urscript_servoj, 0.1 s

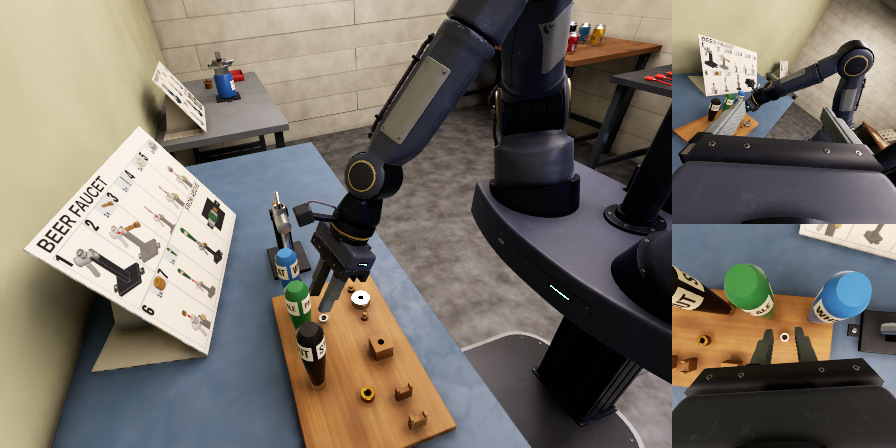R joints -47 57 -44 108 81 11 114, 536 -76 873, 47 8 -88, 17 -99 0, 31. L joints -31 -9 -69 119 54 91 81, 322 233 1191, 32 -95 -7, -84 -31 44, 110. Torso joints 531. Base. Camera 610 324 1320, -21 -78 -59, -95 31 -7
servoj([-0.8262, 1.0006, -0.7661, 1.8787, 1.4092, 0.1968, 1.9862]) # right
rq_move(184) # right
servoj([-0.5397, -0.1626, -1.1999, 2.0749, 0.9441, 1.5964, 1.4122]) # left
rq_move(0) # left
set_torso([0.531])
set_base([0.000, 0.000, 0.0000])

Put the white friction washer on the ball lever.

servoj([-0.7846, 0.9945, -0.7138, 1.8781, 1.4711, 0.1589, 1.9027]) # right
servoj([-0.5390, -0.1651, -1.1979, 2.0745, 0.9430, 1.5962, 1.4145]) # left
set_base([0.000, 0.000, 0.0001])
